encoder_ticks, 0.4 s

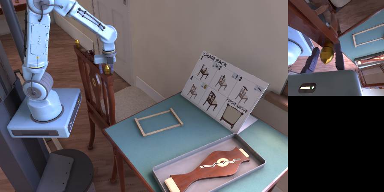R joints -2 11 25 126 -21 52 96, 388 145 980, 0 -1 -100, 98 19 -1, 44. Torso joints 474. Base. Camera 572 -908 1645, -1 78 -62, 100 1 0
2023,2170,2328,3482,1815,2642,3146,44,474,0,0,2048

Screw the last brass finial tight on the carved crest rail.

2110,2178,2460,3488,1775,2646,2647,44,473,0,0,2048
